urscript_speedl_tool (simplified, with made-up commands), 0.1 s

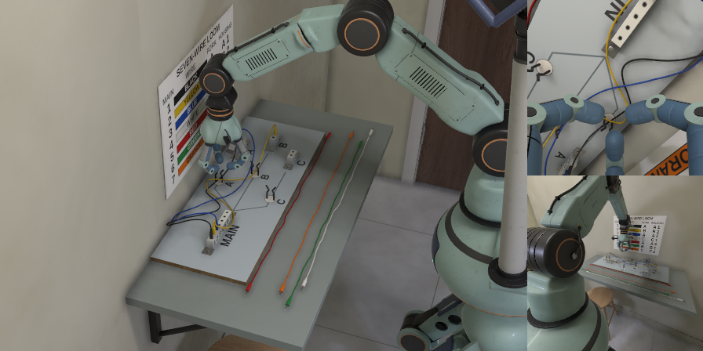R -80 1134 1506, 1 100 -1, -98 1 22, 23, tips 0 -20 133, 17 9 132, -17 9 132. Base. Camera 1254, 1 61 79, 100 -2 0

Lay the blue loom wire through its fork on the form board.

speedl(in_tool([-0.105, 0.027, 0.001, 0.02, 0.02, 0.32]), a=5)
rq_move(214)
set_thumb([0.000, 0.000, 0.000])
set_index([0.000, 0.000, 0.000])
set_middle([0.000, 0.000, 0.000])
set_base([0.000, 0.000, 0.00])
